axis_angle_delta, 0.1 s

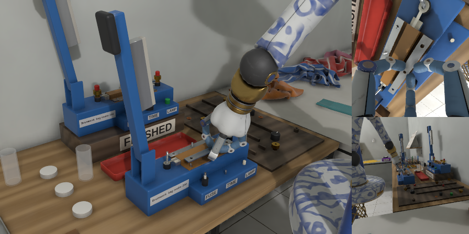R 233 341 87, 29 23 -93, -76 -54 -37, 17, tips 0 -18 133, 12 8 131, -14 8 131. Base. Camera -494 504 528, 90 -8 -43, -8 -100 3

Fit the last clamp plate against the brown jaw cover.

position: 0.0 0.0 -0.5; rotation: 0.27 0.87 -0.41 0.3; gripper: 0.2; thumb: 0.0 0.3 -0.2; index: 0.0 -0.1 -0.1; middle: 0.1 -0.2 -0.1
base: 0.0 0.0 0.0
